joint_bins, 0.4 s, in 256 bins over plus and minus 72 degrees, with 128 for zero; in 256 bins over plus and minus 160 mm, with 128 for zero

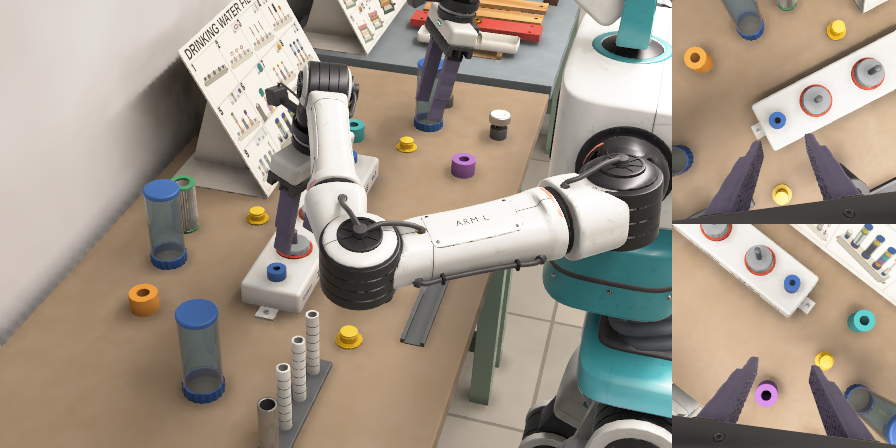R joints 122 76 -114 124 -84 80 16, 402 -306 999, 18 11 -98, 51 -86 0, 67. L joints 84 39 -75 107 -100 95 48, 485 140 990, 19 -7 -98, -32 -95 0, 55. Torso joints 375. Base. Camera 51 1238 1807, 27 -78 -56, -95 -32 0

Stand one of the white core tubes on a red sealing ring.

128 128 128 128 128 128 128 134 130 154 136 147 137 135 140 90 128 128 128 128
